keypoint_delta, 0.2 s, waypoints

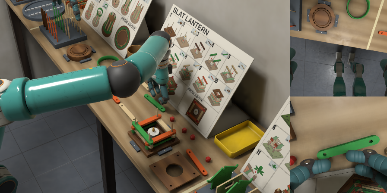R 46 918 1093, 0 100 0, -38 0 92, 26, tips 0 -19 129, 12 18 131, -12 30 132. L -284 690 1327, 0 100 0, 63 0 -77, 126, tips 0 75 145, 12 -74 147, -12 -74 147. Base. Camera 953, 0 64 77, 100 0 0

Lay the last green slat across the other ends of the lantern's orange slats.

R493500509485500501516500499t500500500i500499500m500490498 L500500500
